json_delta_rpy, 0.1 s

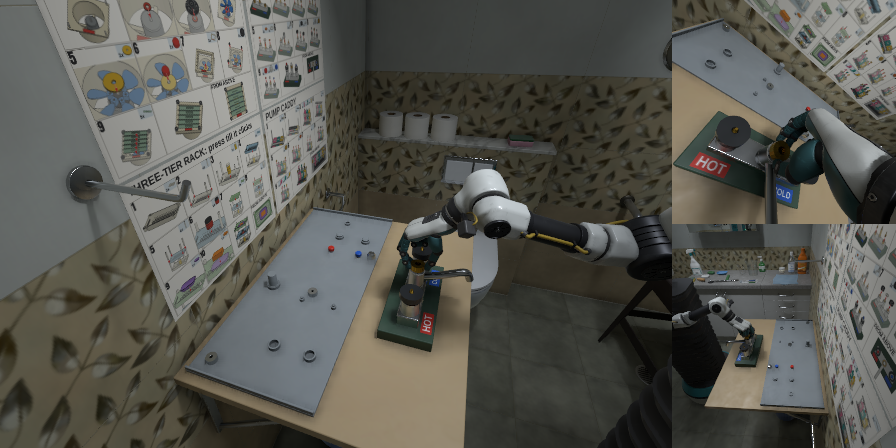R 488 -372 129, 0 1 -100, 95 -32 0, 23, tips 14 27 124, 24 66 126, 6 65 125, -10 41 58, -21 40 53. Base. Camera 603 241 638, 10 -83 -55, -100 -9 -3

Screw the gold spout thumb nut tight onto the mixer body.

{"arm": {"rotation": {"roll": 0.1, "pitch": 0.0, "yaw": -11.9}, "grip": 0.09, "little": {"little_x": -0.3, "little_y": 0.7, "little_z": -1.3}}}
